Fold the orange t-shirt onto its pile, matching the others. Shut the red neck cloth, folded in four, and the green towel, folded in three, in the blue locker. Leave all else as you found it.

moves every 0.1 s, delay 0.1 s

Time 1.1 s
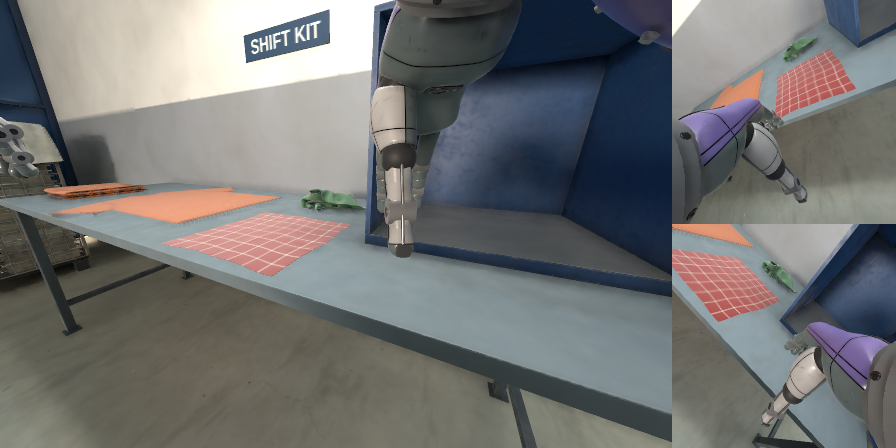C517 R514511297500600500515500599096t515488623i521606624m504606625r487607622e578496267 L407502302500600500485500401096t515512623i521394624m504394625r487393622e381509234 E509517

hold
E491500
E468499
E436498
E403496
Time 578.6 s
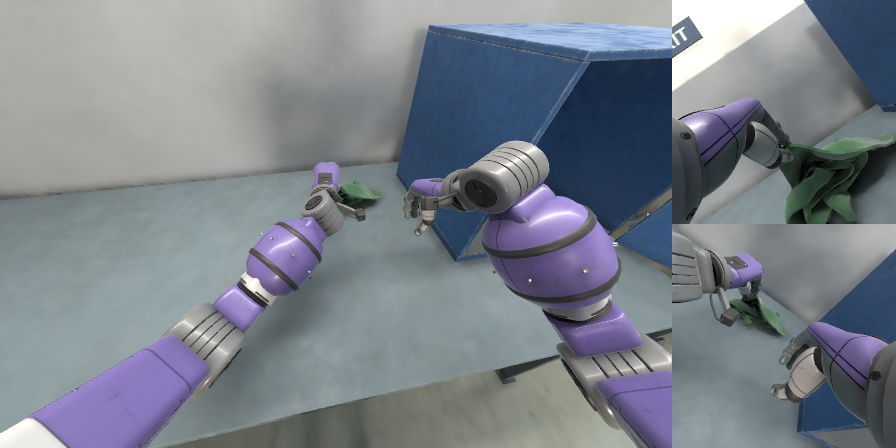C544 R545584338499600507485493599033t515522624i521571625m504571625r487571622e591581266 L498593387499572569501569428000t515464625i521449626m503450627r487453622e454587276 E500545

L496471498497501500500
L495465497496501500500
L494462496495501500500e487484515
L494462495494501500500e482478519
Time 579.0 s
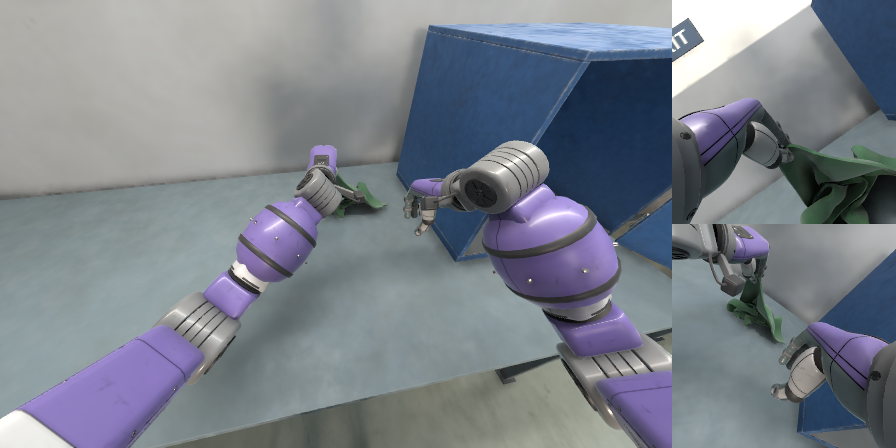C544 R545584338499600507485493599033t515522624i521571625m504571625r487571622e591581266 L497580385500575566501566425000t515464625i521449626m503450627r487453622e451584279 E500545

L493462495495501500500e485477518
L494463495495501500500e487475517
L494463495496500500500i497526486e486474517
L492462494497500501500e489476515
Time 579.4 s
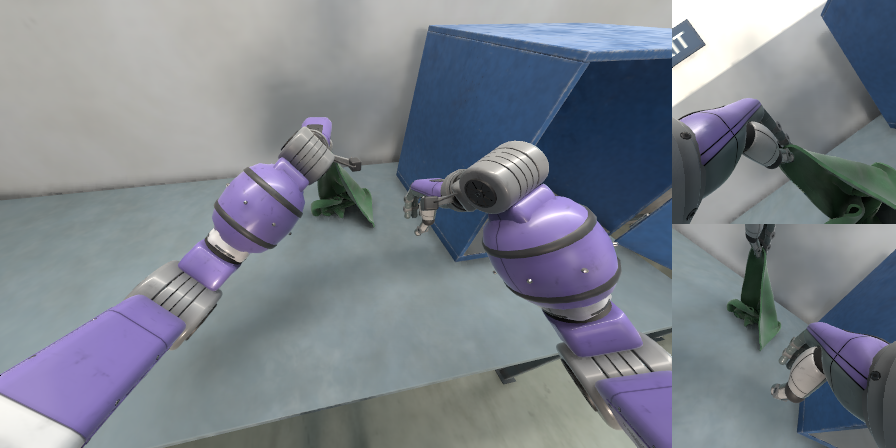C544 R545584338499600507485493599033t515522624i521571625m504571625r487571622e591581266 L494564383501580560500560420000t515464625i521449626m503450627r487453622e444575286 E500545

L492462493498501500500e493480511
L492462493499501500500
L492462493499501500500
L492464493498501500500
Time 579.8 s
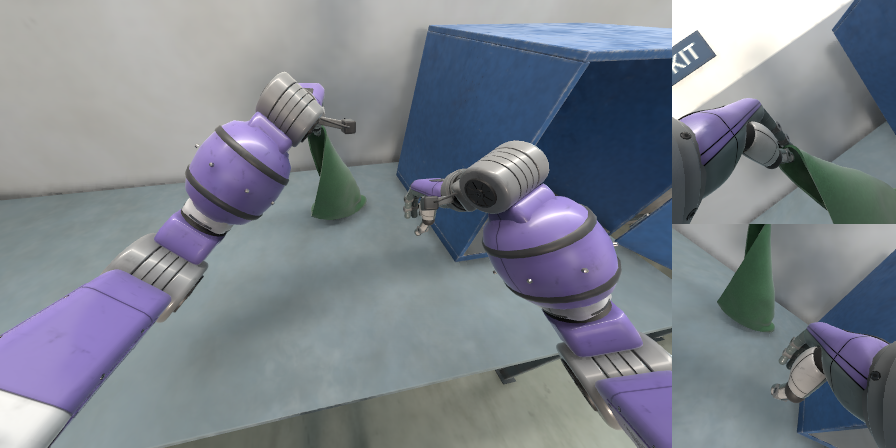C544 R545584338499600507485493599033t515522624i521571625m504571625r487571622e591581266 L490547380501581558498558419000t515464625i521449626m503450627r487453622e441566291 E500545

L492463492
L491463491499501500500
L491464491499501500500
L491464491499501500500
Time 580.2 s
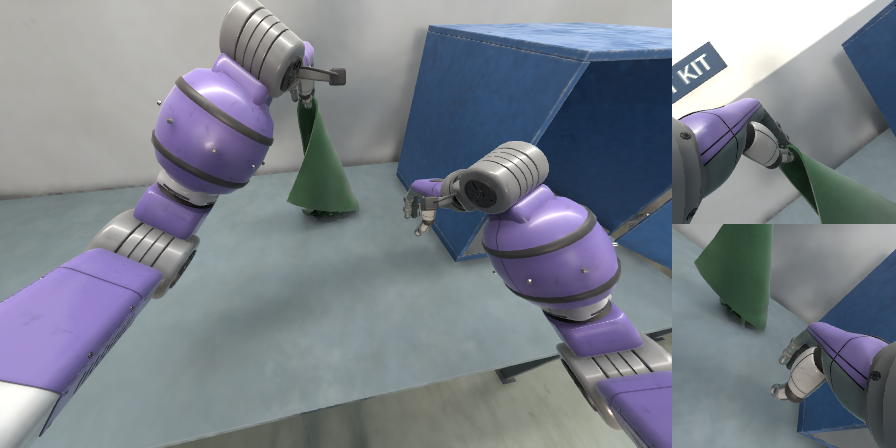C544 R545584338499600507485493599033t515522624i521571625m504571625r487571622e591581266 L487531376502582557497557418000t515464625i521449626m503450627r487453622e440558295 E500545

L491463491e496475507
L491463491
L490463491499501500500
L490464490
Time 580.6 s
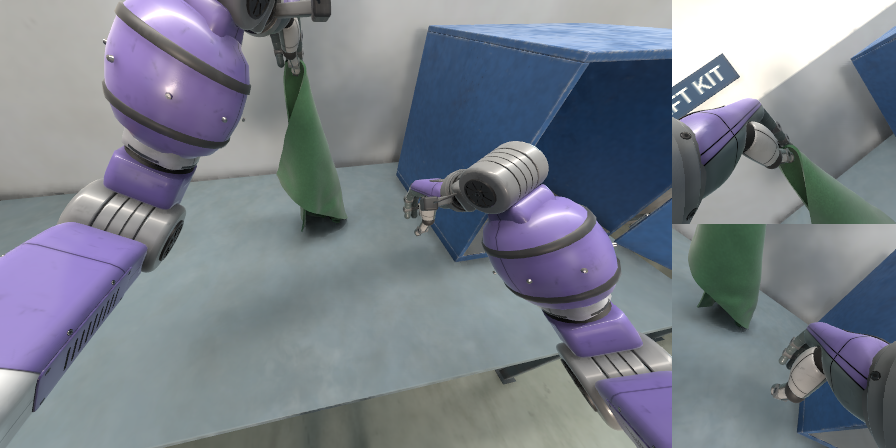C544 R545584338499600507485493599033t515522624i521571625m504571625r487571622e591581266 L483516372503583556497556417000t515464625i521449626m503450627r487453622e439548298 E500545

L491465489
L491464489
L491465489
L491466489500501500500
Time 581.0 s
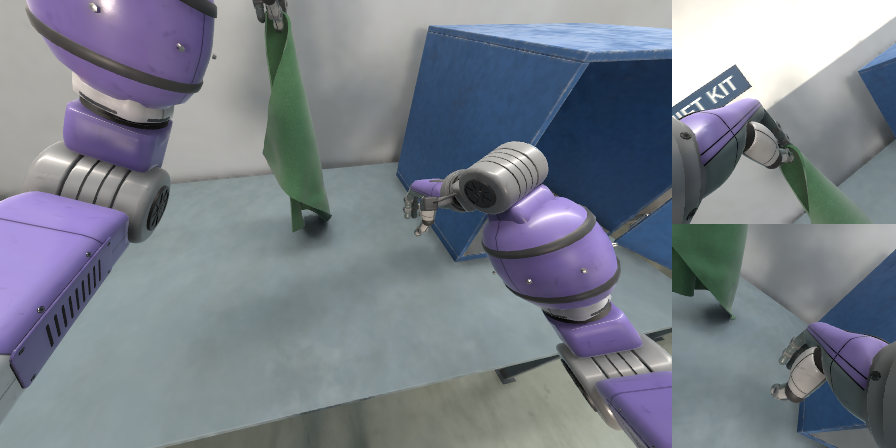C544 R545584338499600507485493599033t515522624i521571625m504571625r487571622e591581266 L479500368503583556496556417000t515464625i521449626m503450627r487453622e438537300 E500545

L492471490
L494479493
L497489497
hold
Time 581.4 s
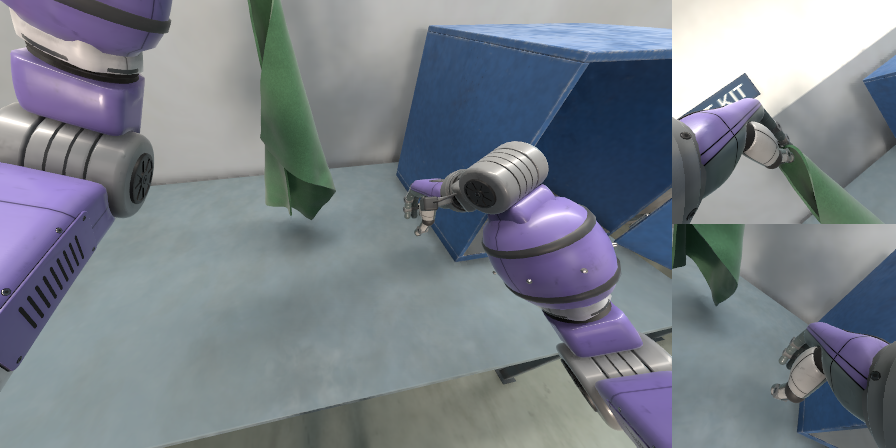C544 R545584338499600507485493599033t515522624i521571625m504571625r487571622e591581266 L476489364504583556495556417000t515464625i521449626m503450627r487453622e438528300 E500545

L500500500
hold
hold
hold
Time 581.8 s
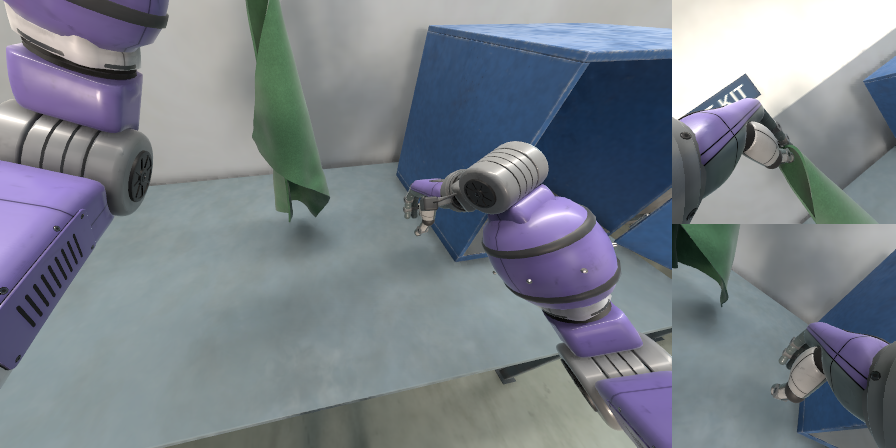C544 R545584338499600507485493599033t515522624i521571625m504571625r487571622e591581266 L476489364504583556495556417000t515464625i521449626m503450627r487453622e438527300 E500545

hold
hold
hold
hold
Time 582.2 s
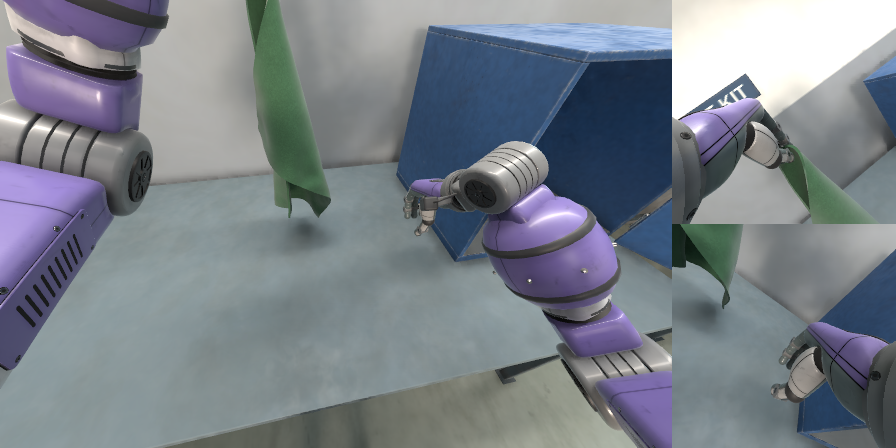C544 R545584338499600507485493599033t515522624i521571625m504571625r487571622e591581266 L476489364504583556495556417000t515464625i521449626m503450627r487453622e438527300 E500545

hold
hold
hold
hold
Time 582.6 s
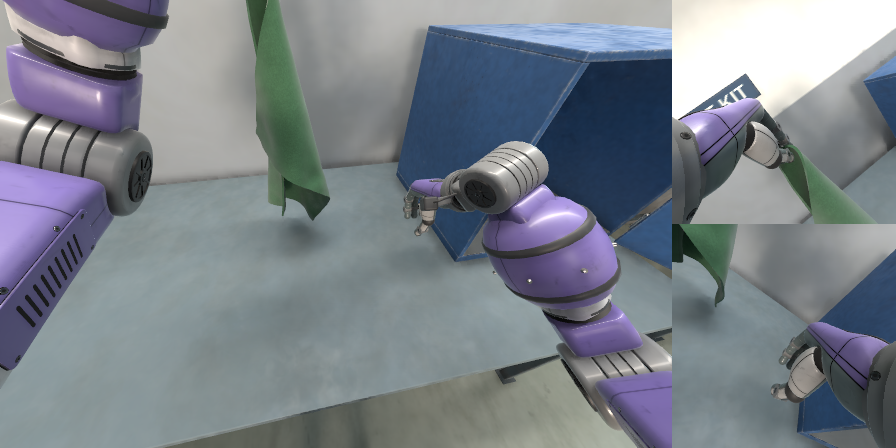C544 R545584338499600507485493599033t515522624i521571625m504571625r487571622e591581266 L476489364504583556495556417000t515464625i521449626m503450627r487453622e438527300 E500545

hold
hold
hold
hold
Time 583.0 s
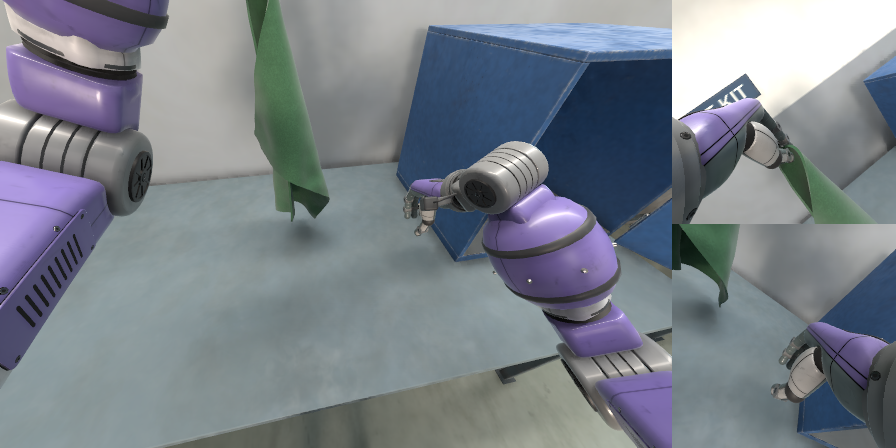C544 R545584338499600507485493599033t515522624i521571625m504571625r487571622e591581266 L476489364504583556495556417000t515464625i521449626m503450627r487453622e438527300 E500545

hold
hold
hold
hold
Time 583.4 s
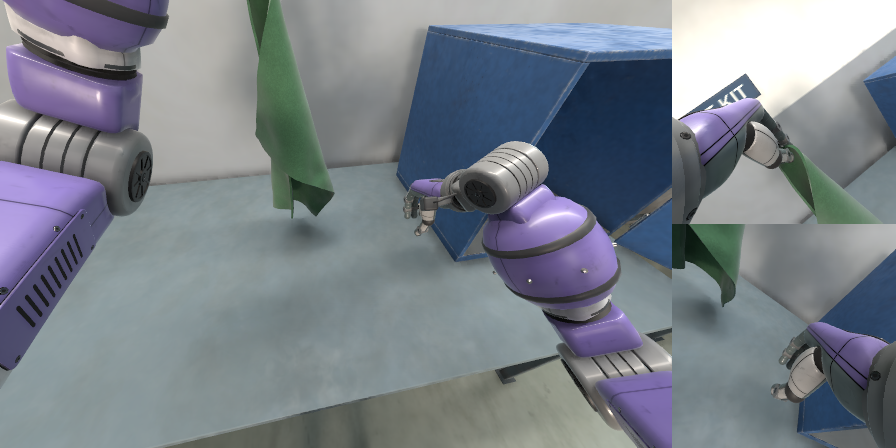C544 R545584338499600507485493599033t515522624i521571625m504571625r487571622e591581266 L476489364504583556495556417000t515464625i521449626m503450627r487453622e438527300 E500545

hold
hold
hold
hold
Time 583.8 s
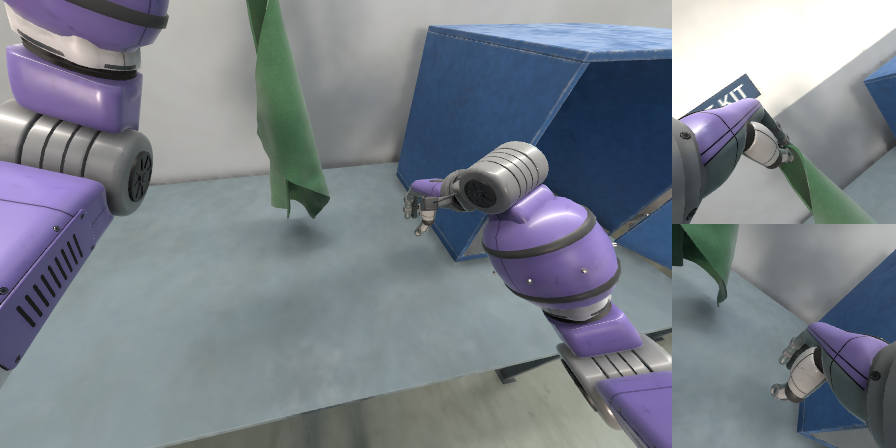C544 R545584338499600507485493599033t515522624i521571625m504571625r487571622e591581266 L476489364504583556495556417000t515464625i521449626m503450627r487453622e438527300 E500545

hold
hold
hold
hold
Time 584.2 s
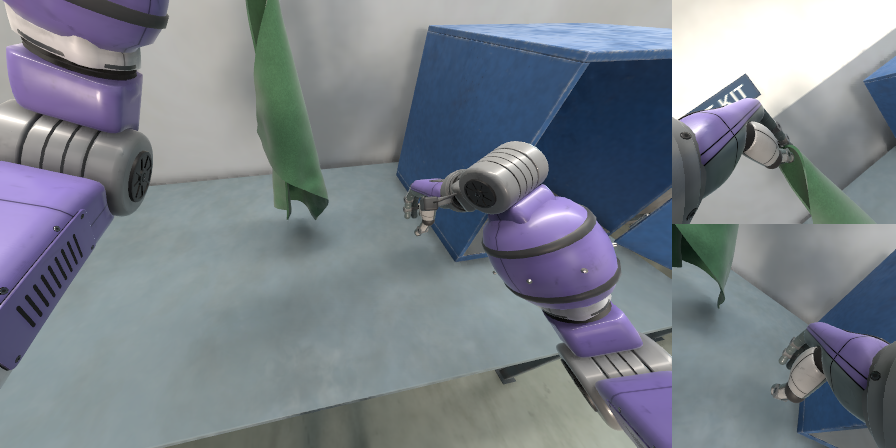C544 R545584338499600507485493599033t515522624i521571625m504571625r487571622e591581266 L476489364504583556495556417000t515464625i521449626m503450627r487453622e438527300 E500545

hold
hold
hold
hold
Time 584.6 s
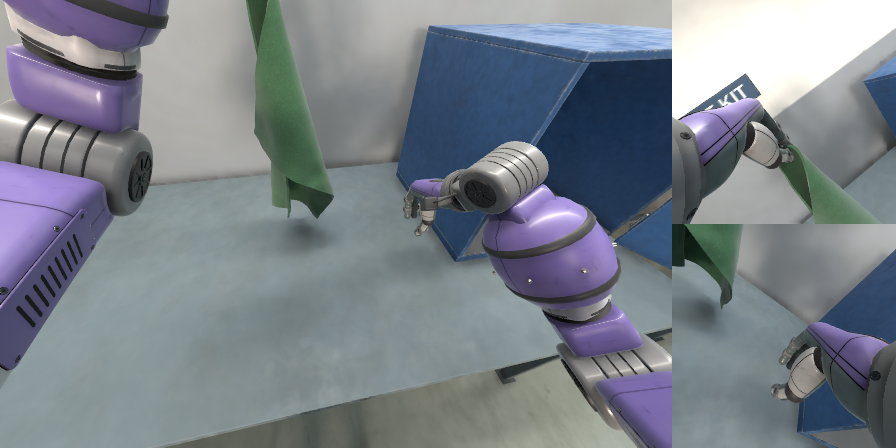C544 R545584338499600507485493599033t515522624i521571625m504571625r487571622e591581266 L476489364504583556495556417000t515464625i521449626m503450627r487453622e438527300 E500545

hold
hold
hold
hold
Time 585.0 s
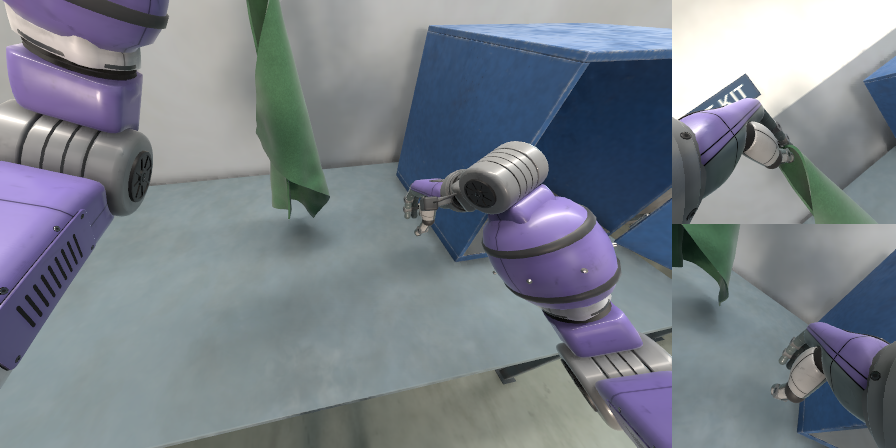C544 R545584338499600507485493599033t515522624i521571625m504571625r487571622e591581266 L476489364504583556495556417000t515464625i521449626m503450627r487453622e438527300 E500545

hold
hold
hold
hold
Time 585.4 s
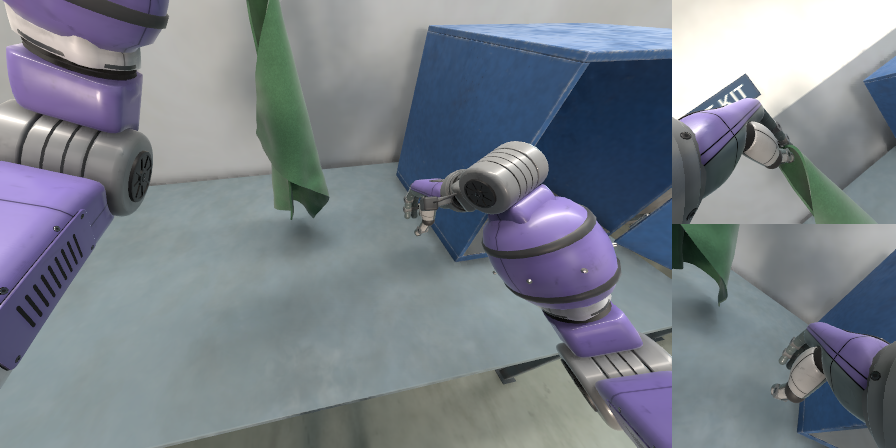C544 R545584338499600507485493599033t515522624i521571625m504571625r487571622e591581266 L476489364504583556495556417000t515464625i521449626m503450627r487453622e438527300 E500545

hold
hold
hold
hold
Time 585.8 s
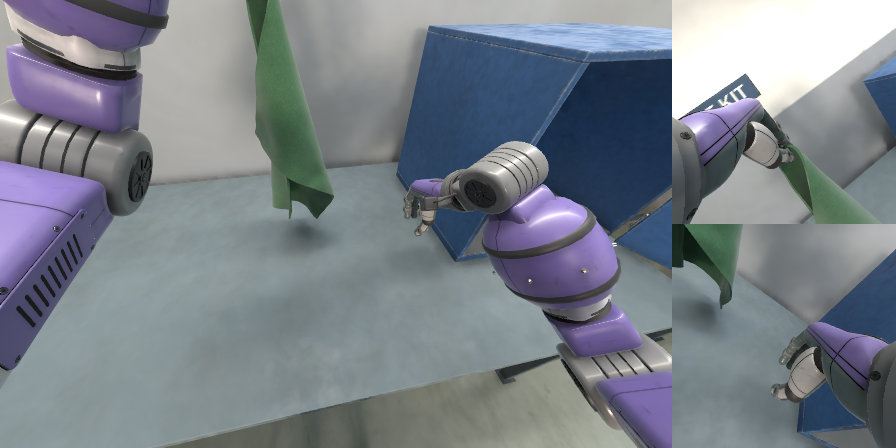C544 R545584338499600507485493599033t515522624i521571625m504571625r487571622e591581266 L476489364504583556495556417000t515464625i521449626m503450627r487453622e438527300 E500545

hold
hold
hold
hold
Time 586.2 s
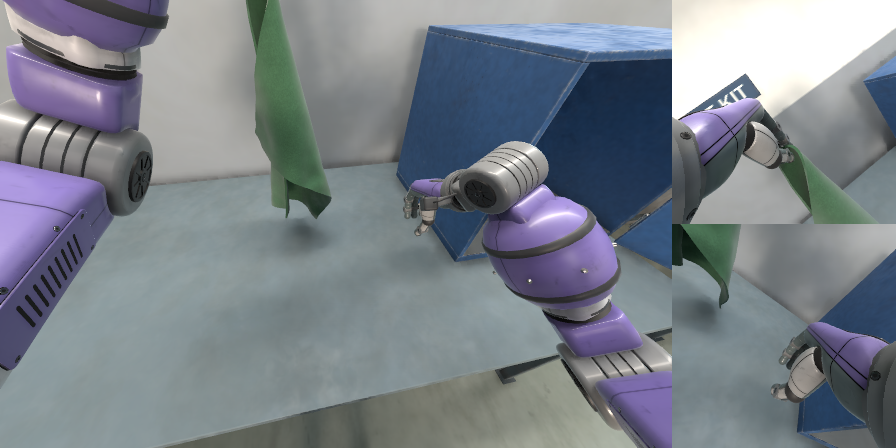C544 R545584338499600507485493599033t515522624i521571625m504571625r487571622e591581266 L476489364504583556495556417000t515464625i521449626m503450627r487453622e438527300 E500545

hold
hold
hold
hold
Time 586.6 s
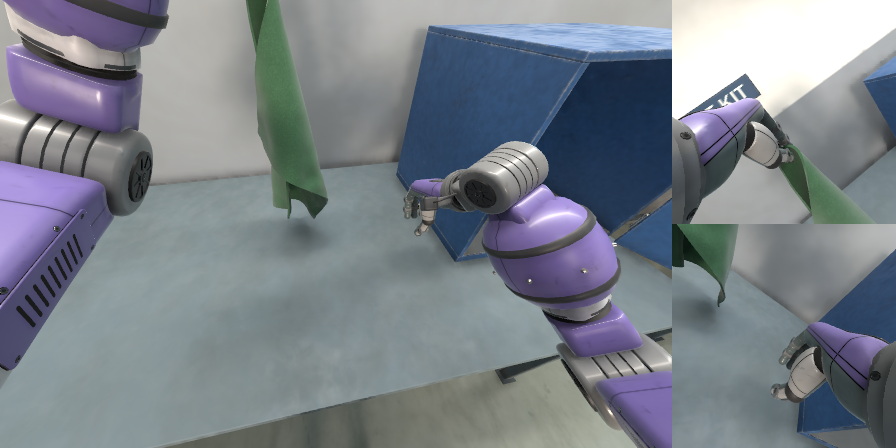C544 R545584338499600507485493599033t515522624i521571625m504571625r487571622e591581266 L476489364504583556495556417000t515464625i521449626m503450627r487453622e438527300 E500545

hold
hold
hold
hold
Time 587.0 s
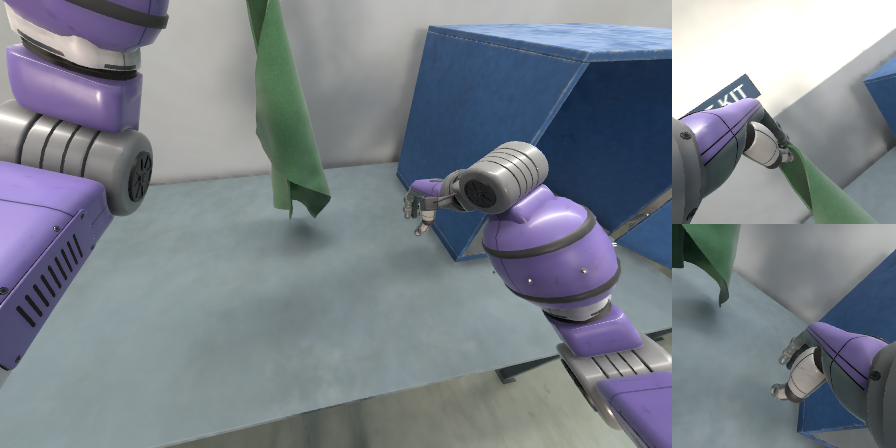C544 R545584338499600507485493599033t515522624i521571625m504571625r487571622e591581266 L476489364504583556495556417000t515464625i521449626m503450627r487453622e438527300 E500545

hold
hold
hold
hold
L500500500500500503500
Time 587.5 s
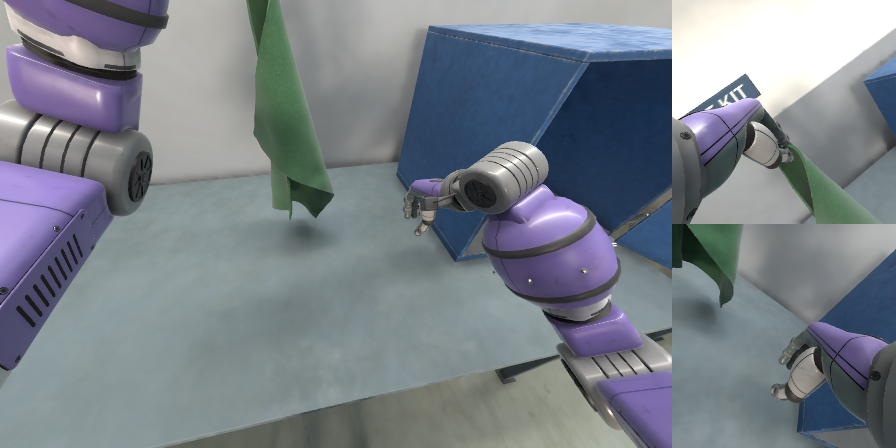C544 R545584338499600507485493599033t515522624i521571625m504571625r487571622e591581266 L476489364504583556495556417000t515464625i521449626m503450627r487453622e438527300 E500545

L500500500500500506500
L500501500500501510500
L500501500500501513500
L499501500500501514500
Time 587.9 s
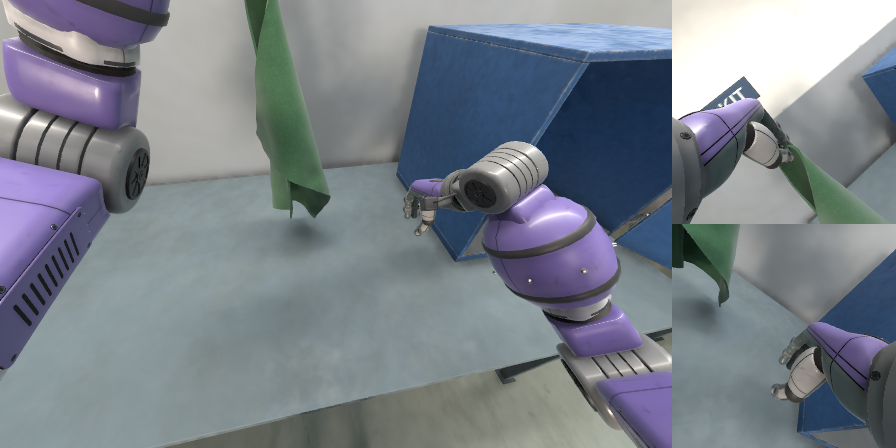C544 R545584338499600507485493599033t515522624i521571625m504571625r487571622e591581266 L475489364497583556490555417000t515464625i521449626m503450627r487453622e438526300 E500545

L499501500499501514500
L500501500499501513500
L500501500500501514500
L500502500500501514500
